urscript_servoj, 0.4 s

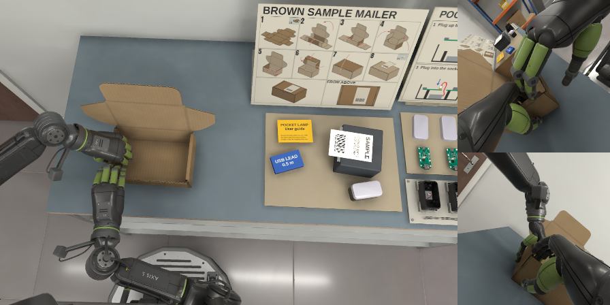R joints 6 1 -68 112 -61 -74 60, 377 88 72, 63 5 -77, 77 8 64, 59, tips 15 10 124, 21 85 125, 4 84 125, -13 84 121, -27 86 109. L joints 55 37 -67 92 89 -66 -49, 446 90 29, 0 3 -100, 5 100 3, 14, tips 15 -31 124, 21 -61 125, 4 -58 126, -13 -57 122, -27 -56 109. Torso joints 417. Base. Camera 163 -228 1014, 31 1 -95, 2 -100 0
servoj([0.1078, 0.0178, -1.1940, 1.9493, -1.0604, -1.2929, 1.0508]) # right
rq_move(99) # right
set_thumb([0.015, 0.010, 0.124]) # right
set_index([0.021, 0.085, 0.125]) # right
set_middle([0.004, 0.084, 0.125]) # right
set_ring([-0.013, 0.084, 0.121]) # right
set_little([-0.027, 0.086, 0.109]) # right
servoj([0.9625, 0.6524, -1.1712, 1.6092, 1.5525, -1.1543, -0.8550]) # left
rq_move(219) # left
set_thumb([0.015, -0.031, 0.124]) # left
set_index([0.021, -0.061, 0.125]) # left
set_middle([0.004, -0.058, 0.126]) # left
set_ring([-0.013, -0.057, 0.122]) # left
set_little([-0.027, -0.056, 0.109]) # left
set_torso([0.417])
set_base([0.000, 0.000, 0.0000])

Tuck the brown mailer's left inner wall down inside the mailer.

servoj([0.1074, 0.0161, -1.1874, 1.9395, -1.0419, -1.2966, 1.0446]) # right
rq_move(139) # right
set_index([0.021, 0.074, 0.125]) # right
servoj([0.9592, 0.6613, -1.1678, 1.6083, 1.5571, -1.1556, -0.8642]) # left
rq_move(238) # left
set_thumb([0.015, -0.038, 0.122]) # left
set_index([0.021, -0.058, 0.124]) # left
set_middle([0.004, -0.051, 0.125]) # left
set_ring([-0.013, -0.057, 0.121]) # left
set_little([-0.028, -0.056, 0.109]) # left
set_base([0.000, 0.000, -0.0002])
